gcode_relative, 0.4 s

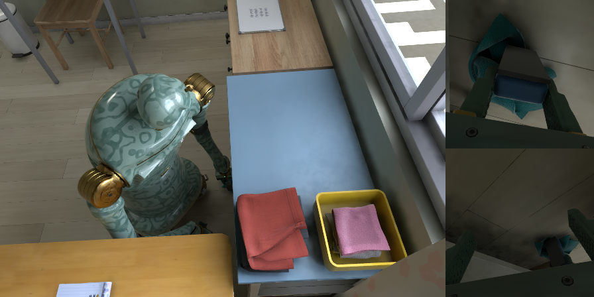R 357 -25 195, 1 40 -91, -99 -9 -5, 105. L 260 301 99, 13 7 -99, -79 -59 -15, 49. Base. Camera 789 -323 1695, -36 41 -83, 81 59 -6

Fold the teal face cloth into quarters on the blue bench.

T2 G91 G1 X-8.5 Y14.2 Z0.9 A3.9 B1.7 C-6.8 S39.3
